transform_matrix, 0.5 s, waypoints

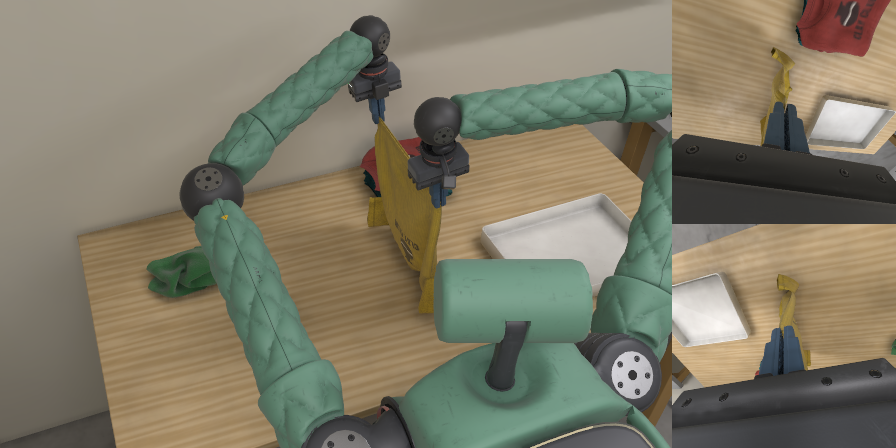R 534 -145 386, 4 -12 -99, 0 99 -12, 3. L 845 -145 386, -4 -11 -99, 0 -99 11, 3. Base. Camera -458 446 1389, 68 -25 -68, -35 -93 -1
right matrix: -0.999 0.001 0.043 0.534 -0.004 0.992 -0.124 -0.145 -0.043 -0.124 -0.991 0.386; gripper: 0.003
left matrix: 0.999 0.002 -0.039 0.845 -0.003 -0.993 -0.115 -0.145 -0.039 0.115 -0.993 0.386; gripper: 0.003
base: 0.000 0.000 0.000

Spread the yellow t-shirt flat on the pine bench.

right matrix: -1.000 0.003 0.026 0.534 -0.002 0.984 -0.180 -0.066 -0.026 -0.180 -0.983 0.327; gripper: 0.000
left matrix: 1.000 0.002 -0.030 0.845 -0.004 -0.985 -0.174 -0.066 -0.030 0.174 -0.984 0.327; gripper: 0.000
